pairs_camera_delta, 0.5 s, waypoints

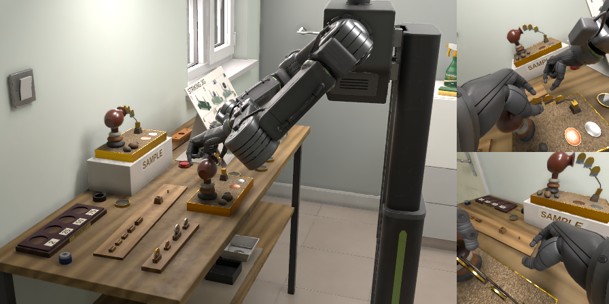R -96 34 1792, -9 95 -29, -99 -5 14, 14, tips 13 20 104, 13 58 105, 5 36 62, -8 34 55, -18 33 50. L -37 4 1707, -3 75 66, 96 20 -18, 13, tips 13 -21 105, 13 -58 105, 5 -36 61, -8 -34 55, -18 -33 50. Base. Camera 721, 0 -94 -34

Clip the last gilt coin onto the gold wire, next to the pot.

R: grip=-1 thumb thumb_x=+0 thumb_y=+0 thumb_z=-1 index index_x=+0 index_y=+0 index_z=+0 middle middle_x=+0 middle_y=+0 middle_z=+0 ring ring_x=+0 ring_y=+0 ring_z=+0 little little_x=+0 little_y=+0 little_z=-1 | L: position x=+22 y=-21 z=-35 rotation rx=+9.0 ry=-4.4 rz=-5.8 grip=-1 thumb thumb_x=+0 thumb_y=+0 thumb_z=+0 index index_x=+0 index_y=+0 index_z=+0 middle middle_x=+0 middle_y=+0 middle_z=+1 ring ring_x=+0 ring_y=+0 ring_z=+0 little little_x=+0 little_y=+0 little_z=+0 | base forward=+0 left=+0 turn_left=+0.0
